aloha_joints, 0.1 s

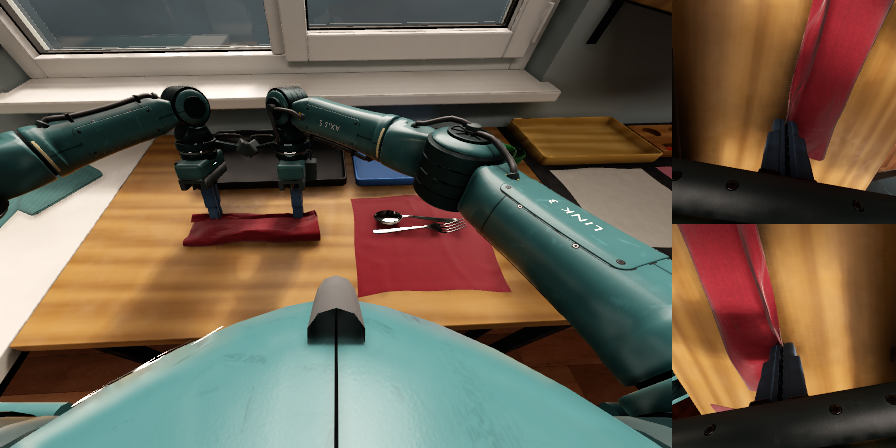R joints 80 -12 -86 41 -85 99 -37, 467 83 20, -34 -1 -94, 94 3 -34, 2. L joints 80 43 -87 80 96 -102 -50, 464 262 22, -35 0 -94, -94 -3 35, 2. Torso joints 310. Base. Head 0 52. Camera 105 0 431, 62 0 -78, 0 -100 0
[1.395, 0.753, -1.512, 1.400, 1.673, -1.773, -0.876, 0.02, 1.402, -0.211, -1.505, 0.723, -1.477, 1.727, -0.650, 0.02, 0.310, 0.000, 0.000, 0.000, 0.001, 0.899]

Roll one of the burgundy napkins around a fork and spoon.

[1.395, 0.753, -1.512, 1.400, 1.672, -1.774, -0.876, 0.22, 1.404, -0.210, -1.504, 0.725, -1.476, 1.728, -0.649, 0.22, 0.310, 0.000, 0.000, 0.000, 0.001, 0.898]
